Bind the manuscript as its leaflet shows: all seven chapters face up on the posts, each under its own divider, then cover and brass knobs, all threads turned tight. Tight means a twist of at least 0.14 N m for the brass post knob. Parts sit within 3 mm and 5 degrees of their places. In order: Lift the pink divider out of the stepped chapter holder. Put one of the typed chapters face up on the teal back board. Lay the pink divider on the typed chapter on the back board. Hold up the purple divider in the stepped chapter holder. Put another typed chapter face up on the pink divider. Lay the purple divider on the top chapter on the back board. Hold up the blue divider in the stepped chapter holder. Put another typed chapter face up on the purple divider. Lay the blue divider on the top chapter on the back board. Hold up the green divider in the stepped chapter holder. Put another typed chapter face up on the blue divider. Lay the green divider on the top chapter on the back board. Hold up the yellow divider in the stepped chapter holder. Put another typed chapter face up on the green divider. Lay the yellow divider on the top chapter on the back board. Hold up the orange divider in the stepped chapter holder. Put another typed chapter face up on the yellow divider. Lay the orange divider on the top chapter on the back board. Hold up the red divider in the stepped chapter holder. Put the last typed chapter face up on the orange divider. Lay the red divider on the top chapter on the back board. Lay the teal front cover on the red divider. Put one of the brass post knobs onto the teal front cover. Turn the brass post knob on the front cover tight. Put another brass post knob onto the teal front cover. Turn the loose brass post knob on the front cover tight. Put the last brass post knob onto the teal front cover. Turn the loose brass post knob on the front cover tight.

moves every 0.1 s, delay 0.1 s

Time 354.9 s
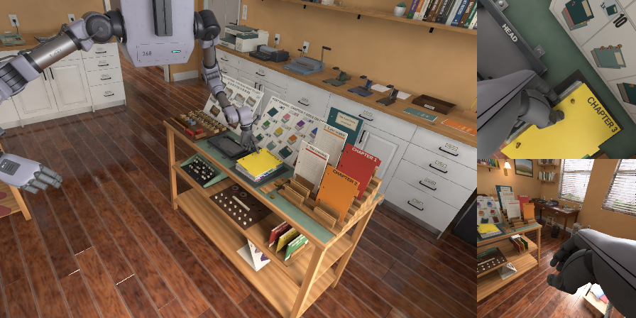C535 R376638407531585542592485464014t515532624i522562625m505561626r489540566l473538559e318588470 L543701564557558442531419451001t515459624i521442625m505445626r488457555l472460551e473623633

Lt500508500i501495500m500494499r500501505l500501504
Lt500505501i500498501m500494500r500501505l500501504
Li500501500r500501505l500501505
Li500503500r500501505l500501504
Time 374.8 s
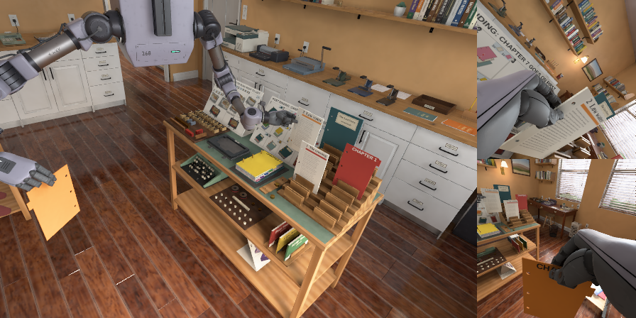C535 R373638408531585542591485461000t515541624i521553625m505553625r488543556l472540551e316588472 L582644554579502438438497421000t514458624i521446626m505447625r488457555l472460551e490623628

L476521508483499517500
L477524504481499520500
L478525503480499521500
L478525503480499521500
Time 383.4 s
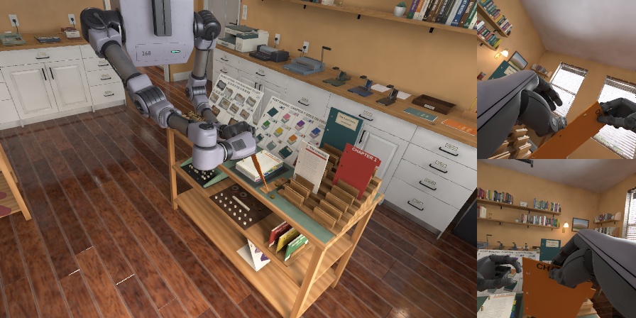C535 R521628461535560572579440513000t515541624i521553626m505552625r488543556l472540551e432602478 L521637490536502407422555471021t515471624i522435625m505435625r489460566l473462559e456636599

hold
L500500498500500502500
L499501493500498506500
L498502486499496510500
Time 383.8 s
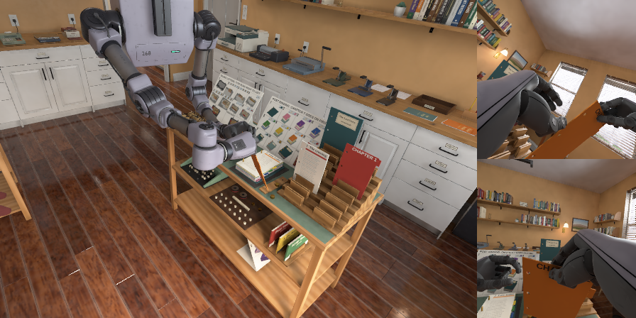C535 R522628461535560572579440513000t515541624i521553626m505552625r488543556l472540551e432602478 L521638490536503407421554471021t515471624i522435625m505435625r489460566l473462559e456636599

L499503480499495512500
L502504477500495510500
L504503480501497506500
L504502485t500498500i500503500m500502500
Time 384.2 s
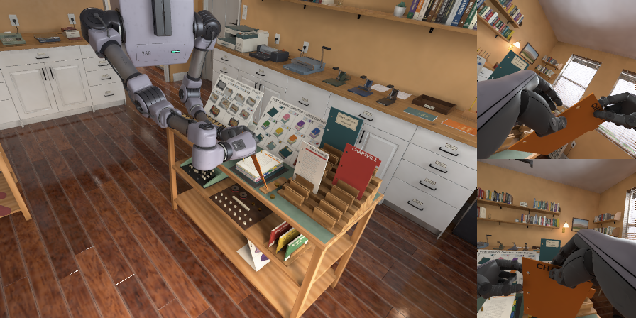C535 R521628461535560572579440513000t515541624i521553626m505552625r488543556l472540551e432602478 L521639481541508409416542465021t515471624i522435625m505435625r489460566l473462559e450636589

L503501493t500495500i499506500m500505500
hold
L500500500t500496500i499506500m500505500
Lt500496500i499506500m500505500
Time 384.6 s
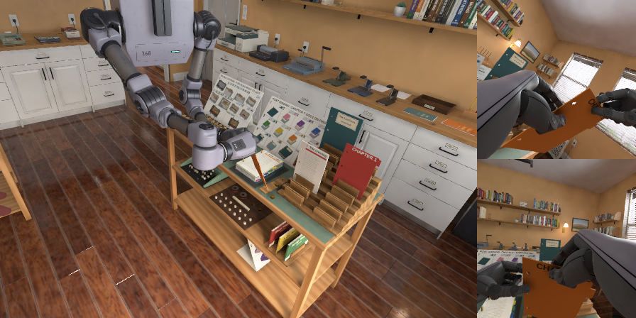C535 R522628461535560572579440513000t515541624i521553626m505552625r488543556l472540551e432602478 L522639479542509409416541466013t515467624i522440626m505439625r489460566l473462559e450636585

Li499506500m500505500
Lt500496500i499506499m500505500
Lt500496500m500505500
Lt500496500m500504500
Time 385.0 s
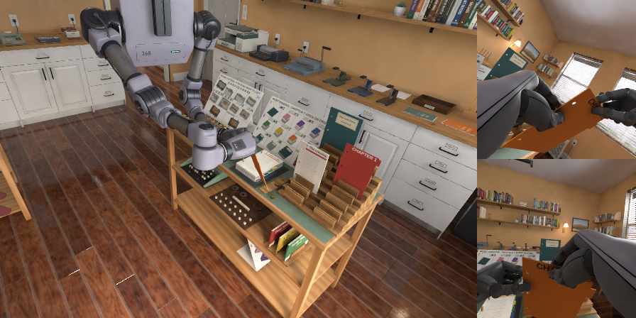C535 R522628461535560572579440513000t515541624i521553626m505552625r488543556l472540551e432602478 L522639479541509409416541466002t515463624i521447626m505445625r489460566l473462559e450636585

Lt500499500m500501500
Lt501485494i499508497m500506496r500500498l500500499
Lt503472486i499515493m500513492r500500497l500500497
Lt505466481i498519491m500516490r500500497
Lt505468482m500516490r500500497l500500498
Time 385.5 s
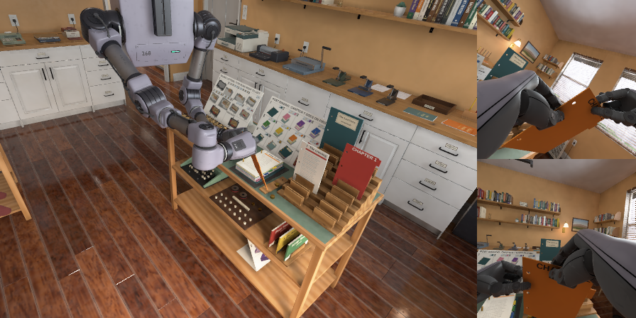C535 R522628461535560572579440513000t515541624i521553626m505552625r488543556l472540551e432602478 L522639479541509409416541466000t515459624i521449625m505449625r489460564l473462558e450636585

Rt503517493i499489495m500493496 Lt505468482i498520490m500517489r500500497l500500498
Rt501505498i500497499m500498499 Lm500517490r500500497l500500498
Rt500499500i500501500m500501500 Lr500500497l500500498
hold
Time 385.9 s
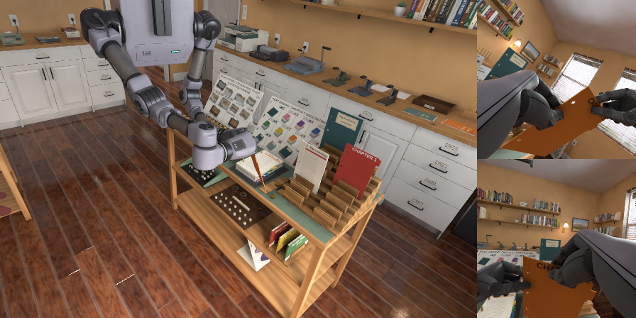C535 R522628461535560572579440513000t515541624i521553626m505552625r488543556l472540551e432602478 L522639479541509409416541466000t515458623i521449625m505449625r489459561l473462555e450636585

Rm500501500 Lm500516490r500499497l500499498
Rt500499500i500500499m500501500
Rt500497500i500503500m500503500
Rt500493500i501510500m500507500r500499503l500499503 Lr500499499l500499499
